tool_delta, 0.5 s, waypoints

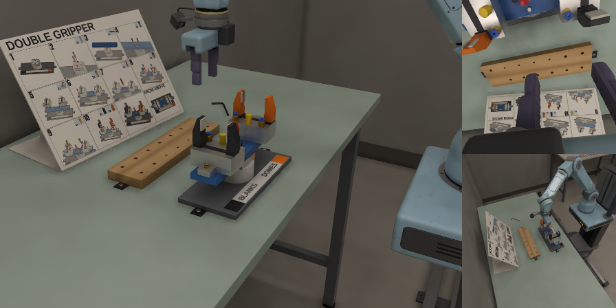R -33 314 979, 0 100 0, -47 0 -88, 50. Base. Camera 549, 1 45 89, 100 -2 0

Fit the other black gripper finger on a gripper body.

R445460485500500500500 B500500500
